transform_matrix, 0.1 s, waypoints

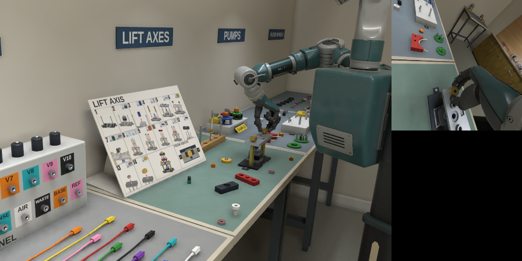R 491 -123 122, 0 1 -100, -28 -96 -1, 19, tips 15 30 124, 24 64 125, 6 63 125, -10 42 56, -22 42 51. Base. Camera -513 929 504, 78 -57 -27, -58 -82 5
matrix: 0.959 -0.283 -0.003 0.491 -0.283 -0.959 0.007 -0.123 -0.005 -0.006 -1.000 0.122; gripper: 0.019; thumb: 0.015 0.030 0.124; index: 0.024 0.064 0.125; middle: 0.006 0.063 0.125; ring: -0.010 0.042 0.056; little: -0.022 0.042 0.051
base: 0.000 0.000 0.000

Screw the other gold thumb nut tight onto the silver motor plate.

matrix: 0.830 -0.558 -0.011 0.493 -0.558 -0.830 0.005 -0.124 -0.012 0.002 -1.000 0.122; gripper: 0.003; thumb: 0.016 0.044 0.120; index: 0.023 0.059 0.123; middle: 0.006 0.057 0.122; little: -0.021 0.042 0.051
base: 0.000 -0.001 0.001
